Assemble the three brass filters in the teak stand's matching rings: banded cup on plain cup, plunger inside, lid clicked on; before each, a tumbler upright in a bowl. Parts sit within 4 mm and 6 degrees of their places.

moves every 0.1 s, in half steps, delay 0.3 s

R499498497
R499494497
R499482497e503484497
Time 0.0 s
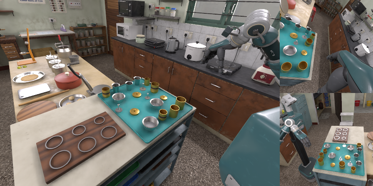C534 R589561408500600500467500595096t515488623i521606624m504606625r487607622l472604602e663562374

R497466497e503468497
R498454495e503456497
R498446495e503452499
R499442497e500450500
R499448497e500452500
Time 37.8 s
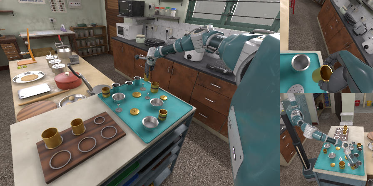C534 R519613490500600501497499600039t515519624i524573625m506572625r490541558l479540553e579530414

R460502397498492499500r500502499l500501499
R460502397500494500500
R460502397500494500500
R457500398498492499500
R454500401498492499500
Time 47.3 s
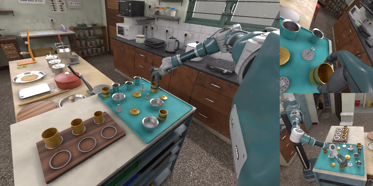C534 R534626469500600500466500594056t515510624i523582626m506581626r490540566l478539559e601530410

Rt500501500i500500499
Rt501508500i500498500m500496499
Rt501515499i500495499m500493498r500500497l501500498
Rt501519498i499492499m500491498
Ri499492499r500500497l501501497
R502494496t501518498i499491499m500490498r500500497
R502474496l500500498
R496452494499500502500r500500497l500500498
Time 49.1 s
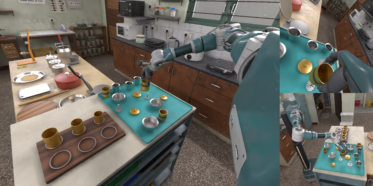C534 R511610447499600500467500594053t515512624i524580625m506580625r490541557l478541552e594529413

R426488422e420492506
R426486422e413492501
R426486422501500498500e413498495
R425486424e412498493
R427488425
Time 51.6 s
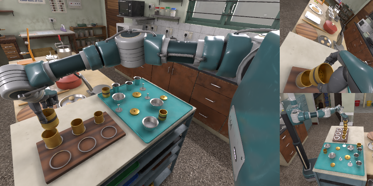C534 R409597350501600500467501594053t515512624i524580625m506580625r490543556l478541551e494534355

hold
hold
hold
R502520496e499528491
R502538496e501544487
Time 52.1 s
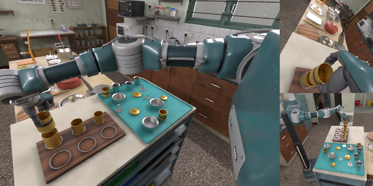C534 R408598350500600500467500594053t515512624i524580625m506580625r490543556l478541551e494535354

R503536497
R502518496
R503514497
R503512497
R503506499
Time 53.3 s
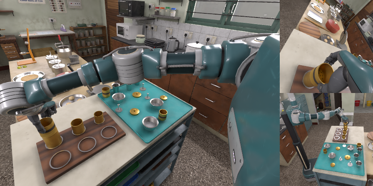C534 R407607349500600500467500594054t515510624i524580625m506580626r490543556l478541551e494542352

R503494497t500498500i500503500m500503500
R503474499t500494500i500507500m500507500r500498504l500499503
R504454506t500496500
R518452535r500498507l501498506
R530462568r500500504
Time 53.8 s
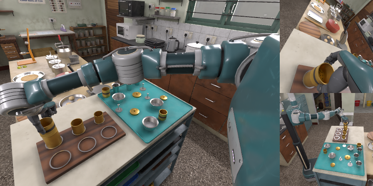C534 R407606349500600500467500594063t515507624i524585626m506585625r490543557l478541552e494542353

R538486593r500500504l500500503
R540508598l500500502
R541522596500500500500r500500502
R539524596
R539522596r500499501l501500501
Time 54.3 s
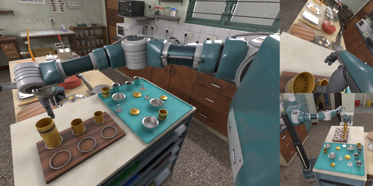C534 R415599368500600500467500594069t515505624i524589626m506589625r490541564l478540558e501537372

R539522596r500499501e547518554
R539522596e547516549
R539524596
R539522596
R540522594
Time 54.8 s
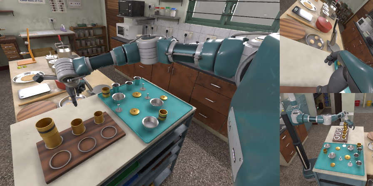C534 R425606395500600500467500594069t515504624i524589626m506589625r490540566l479539559e514540388

R539522596
R539522596
R539522596
R539522596
R538522593
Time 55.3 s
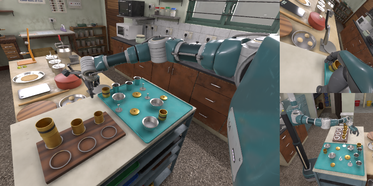C534 R436612421500600500467500594069t515504624i524589626m506589625r490540566l479539559e525542398

R537522589
R529516572
R521510549
R513504522
hold
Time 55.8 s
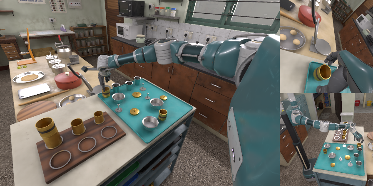C534 R446618446500600500467500594069t515505624i524589626m506589625r490540566l479539559e531545401

hold
R502498496500500500500
hold
hold
hold
hold
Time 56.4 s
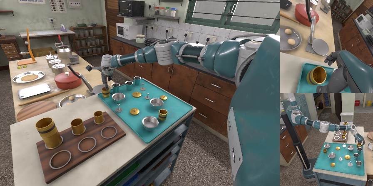C534 R447619450500600500467500594069t515505624i524589626m506589625r490540566l479539559e532545401

R502496494
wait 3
R500514496t500502500
R499530493t501507501i500498500m500497500
R499536493t500503500m500498500
R500532496t500504500
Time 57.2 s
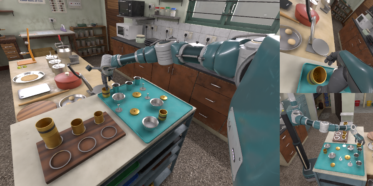C534 R447619450500600500467500594069t515505624i524589626m506589625r490540566l479539559e531546401

R502518496t500510499i500495500m500495499r500500498l500500498
Rt500502500i500499500m500498500r500500501l500500501
Rt500497500r500500501l500500501
Ri500501500
Rt500496500
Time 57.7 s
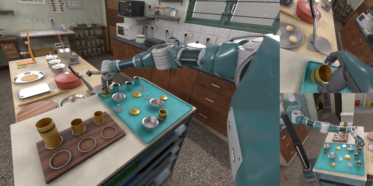C534 R446627449500600500467500594056t515514624i524585626m506584625r490540565l479539558e529550398

hold
Rt500505500i500495500m500495500
hold
Rt500505500m500495500
Rt500504500i500495500m500495500
Rt500504500i500495500m500495500
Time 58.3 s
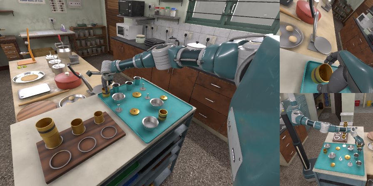C534 R446627449500600500467500594056t515511624i524583626m506582625r490540566l479539560e529550398

Rt500499500i500495500m500499500
Rt500503500i500499500m500498500
Rt501511499i500497500m500496499r500500498l500500498
Rt501518498i499494499m500492498r500500497l501500497
Rt501518497i499492498r500500497
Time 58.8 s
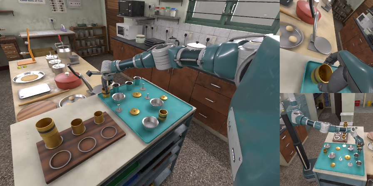C534 R446627449500600500467500594049t515513624i524577626m506578626r490540566l479539560e529550398

Rt501518497i499490498m500490497r500500497l501501497
Rt501518497r500500497
R502484496r500500497l500500498
R502462494r500500497l500500498
R498442478
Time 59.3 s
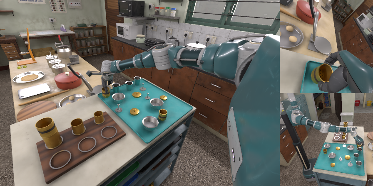C534 R446627449500600500467500594046t515516624i524577625m507577625r490540562l479540556e529550398

R493432448r500501497l500501498
R487440419
R482460400
R479476392r500501499l500501498
R477480391
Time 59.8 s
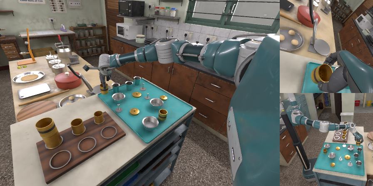C534 R445614440500600500467500594046t515516624i524577625m507577625r490541558l479541553e533542402

R479480392500500500500
R480482390r499501499
R482484391
R479482392
R479482392
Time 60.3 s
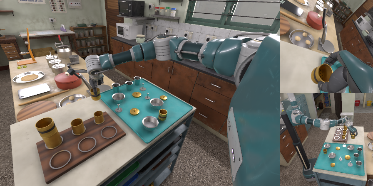C534 R438609411499600500467500594046t515516624i524577625m507577625r490542557l478542551e527540399

R479482392
R481484393
R480484395
R484484407
R488488428
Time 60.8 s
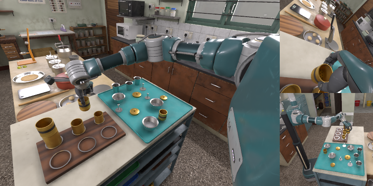C534 R432605383499600500467500594046t515516624i524577625m507577625r490542556l478542551e516539390

R494492457
R499496482
hold
hold
hold
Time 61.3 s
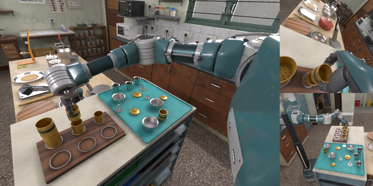C534 R429602367500600500467500594046t515516624i524577625m507577625r490542556l478542551e509538383

hold
hold
R501500498
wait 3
R502516496499500497500
R503534497
R503532497
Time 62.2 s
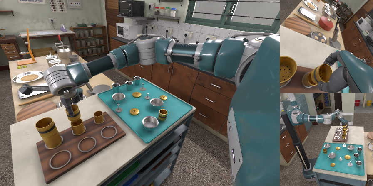C534 R428603367500600500467500594046t515516624i524577625m507577625r490542556l478542551e509539383

R502518496
R502512496
R502512496
hold
hold
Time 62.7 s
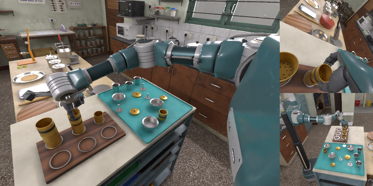C534 R429609367501600499467501594046t515516624i524577625m507577625r490542556l478542551e509542381

hold
R502500496498500499500t500510499i500496500m500495499
Rt499500500i500499500m500499500
R503500499500500500500t500499500i500501500m500501500
Rt500499500i500502500m500502500
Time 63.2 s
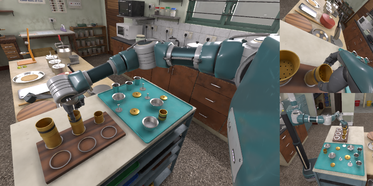C534 R429611367501600498467502594046t515516625i524577625m507577625r490542556l478542551e509542381

Rt500499500i500503500m500502500
R502498496t500498500i500503500m500503500
R502480496502502501500t500494500i500506500m500506500r500500503l500499503
R507462499503504503500t500495500r500499504
R530468506502516501500t500497500r501497504l501498506
R559486515500526500500r500499505
R583502523500528500500r500500504l500500503
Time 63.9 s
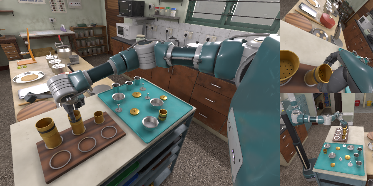C534 R429608367501600499468501595058t515510625i524583625m507583625r490542558l478541552e509541382

R597510526500526500500r500501503l500500502
R602514526501528498500r500500502l500500502e553520545
R601514524501532498500r500500502e551518540
R596514524501534498500e542494534
R594514523501534498500r500500501e535468531
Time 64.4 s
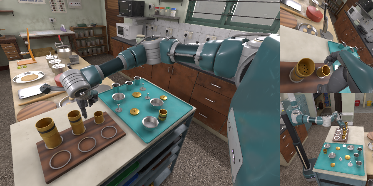C534 R448607373499600499489501599062t515508625i524585625m507585625r490541564l478540558e520542393

R596514524501536498500e537458532
R600514525501536498500e538466528
R602514526499536497500e548478530
R603516527499534497500e558490532
R603516527501532498500
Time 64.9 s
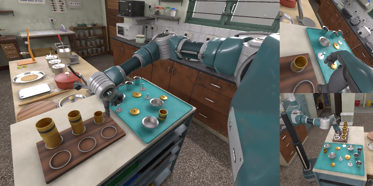C534 R474611379499600500521500598062t515508625i524585625m507585625r490540566l478540559e531536402

R602514526501532498500
R602514524499530497500
R602514524501530498500
R602514526501528498500
R600514525500526500500
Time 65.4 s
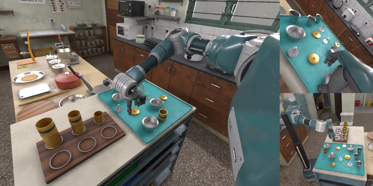C534 R501615387500600500550501587062t515508625i524585625m507585625r490540566l478540559e550535411

R600514525500526500500
R596514524501526498500
R577510518501522498500
R552506510500516500500
R526502504500508500500
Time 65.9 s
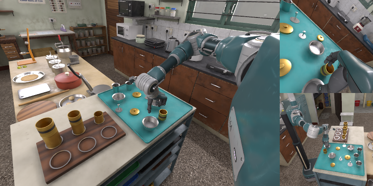C534 R529619394500600500570500571062t515508625i524585625m507585625r490540566l478540559e574536414

hold
hold
hold
R500520496t500504500i500497500m500497500
R500540494i499497500
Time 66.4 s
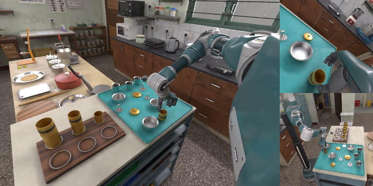C534 R539620397500600500577500564062t515508625i524585625m507585625r490540566l478540559e581536414

R500544494t500501500
R502536496t500502500i500498500m500498500
R502522496t501509499i500495500m499495499r500500498l501500499
Rt500502500i500499500m500499500r500500501l501499500
Rt500498500i500501500m500501500r500500501
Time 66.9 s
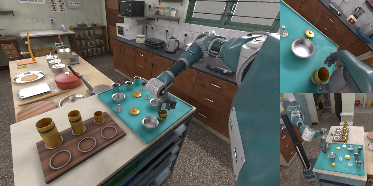C534 R538628396500600500577500564056t515511625i523582625m507582625r490540566l478540559e578539414

Rl500500501
Rt500503500i500497500m500497500
Rt500505500i500495500m500495500
Rt500505500i500495500m500495500
Rt500505500i500495500m500495500
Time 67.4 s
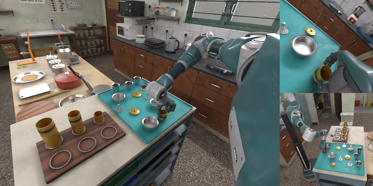C534 R539630396500600500577500564054t515512625i524581625m506581625r490540566l479539559e577539414

Ri500495500m500495500
Rt500499500i500495500m500495500
Rt500503500i500499500m500499500
Rt500511498i500497499m500497499r500500498l500500498
Rt501519497i499495499m500495498r500500497
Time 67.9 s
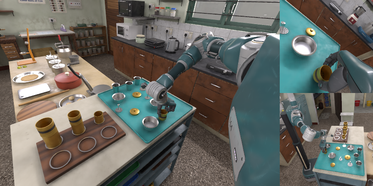C534 R538630396500600500577500564042t515517625i524574626m506574625r490540566l479539560e577539414

Rt501519496i499493498m500493497r500500497l501500497
Ri499491498m500490497r500500497
Ri499490498r500500497l501501498
R502494496r500500497l500500498
R502476496r500500497l500500498
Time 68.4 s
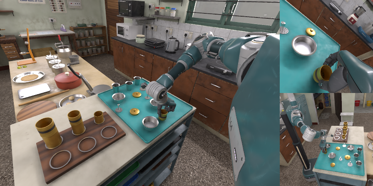C534 R538630396500600500577500564039t515520624i524574625m507574625r490540563l479539557e577539414

R496456498502496501500e512476503
R479446498502484501500t502518496m499491498r500501497l500501498e501474503
R458446498500472500500e491484501
R429458499501468498500e462488502
R407472501501468498500r500501498l500501498
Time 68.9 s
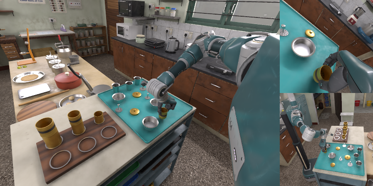C534 R538624396500600500575500566039t515519624i524573625m507574625r490540559l479540554e578536414

R394482500500468500500
R394486500500468500500
R398486497502468501500r499501499
R399486494501466503500
R399486489499464502500
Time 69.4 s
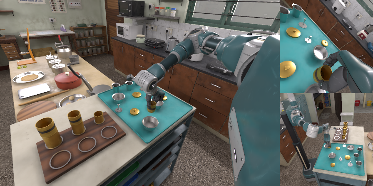C534 R515615397501600500552500585039t515519624i524573625m506574625r490542556l478541551e562534413

R396486486499464502500
R395486481502466501500
R398486476502468501500
R399484472499468502500
R402484471499468502500e439486469
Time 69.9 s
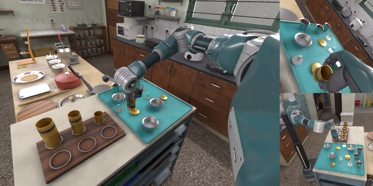C534 R486612396500600500522500597039t515519624i524573625m506574625r490542556l478542551e543532408

R403484467499470502500
R407484464499472502500
R426486470502478501500
R451490478502486501500
R477494488499492502500
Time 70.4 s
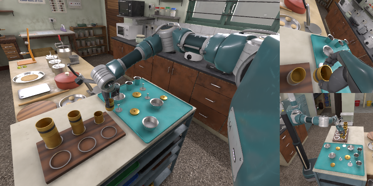C534 R459608389501600500493500600039t515519624i524573625m506574625r490542556l478542551e526530399

hold
R503498499
hold
R500502496
R501518492503500499500
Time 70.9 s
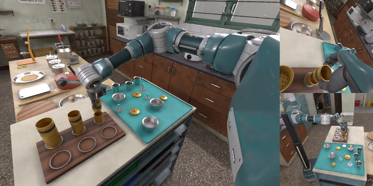C534 R449606385500600500483500599039t515519624i524573625m506574625r490542556l478542551e523530397

R504534491503500497500
R503532493
R502518496
R503512497
R503512497
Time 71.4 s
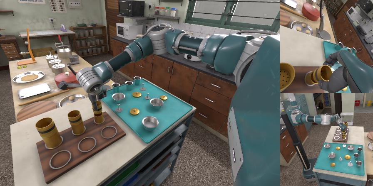C534 R450611385502600501484499599039t515519624i524573625m506574625r490542556l478542551e521532395

hold
hold
R501500498
Rt500518496r500501500
Rt500513498i499493499m500493498
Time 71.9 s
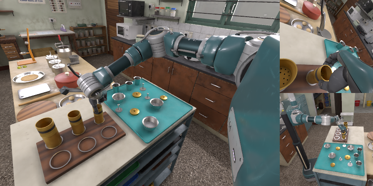C534 R450614384501600501483499599039t515519624i524573625m506574625r490542556l478542551e521534395

R501502498t500505500i500498500m500498500r500500499
Rt501500500i500501500m500501500r500499500
Rt501499500i500502500
Rt501499500i500502500m500502500
Rt500498500i500502500m500502500
R502494496t500495500i500505500m500506500r500500501l500499501
R502474496t500493500i500507500m500507500r500498503l501497503
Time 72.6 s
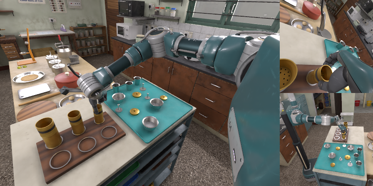C534 R450615385502600501483499599043t515517625i524575625m506575625r490542556l478541551e520534395

R501454498499500502500t500495500i500506500r500499506l501498505
R501446498r500499504
R503450497499500502500
R502468496r500500502l500500502
hold
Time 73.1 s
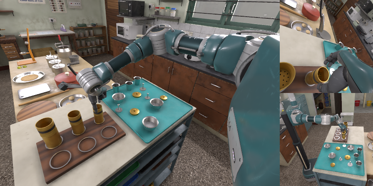C534 R450607385501600501483499599057t515511625i524582625m506583625r490541561l479539555e522530396

Rr500500502l500500502
Rr500500502
Ri500501500r500500502l501500502
Rt500498500i499504501m500496498
Rt500491501i497511501m499482489
Rt500483500i494517500m499468473r500500501
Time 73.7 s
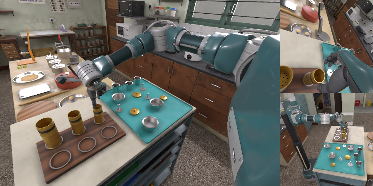C534 R450603384500600500484500599057t515510625i524583625m506583625r490540564l479539558e523528397

R501498498t500481498i494517498m500468461
Ri494511497m502481463
Rt500493498
hold
Rt500499500m500499497
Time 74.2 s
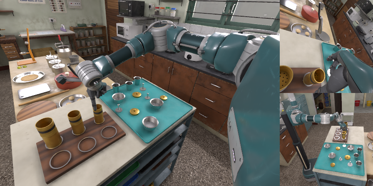C534 R450603385500600500484500599069t515490624i517604624m506545584r490540566l479539559e523528397

hold
Rm500500499
Ri500499500
R510498508t500506501i500494501
R520494525498500499500t500511502i500489501
R534496548t500512501i500491500
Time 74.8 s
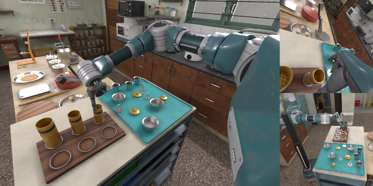C534 R450603385500600500484500599071t515488623i515604624m506543575r490540566l479539559e523528397

R550504568t500512500
R558512580t500510500i500493499
R558514582t500511500i500491500
R558516582t500511500i500490500
R558516582t500510500i500489500
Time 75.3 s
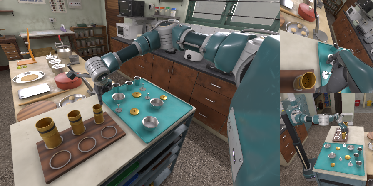C534 R458604397501600499484501599048t515503625i515590626m506544575r490540566l479539559e536527405

R558514582t500509500i500489500
R558514582t500509500i500487500
R558516582t500509500i500494500
R558516582t500509500i500494500e562500512
R558514582t500504499i500493499m500500499e559500509
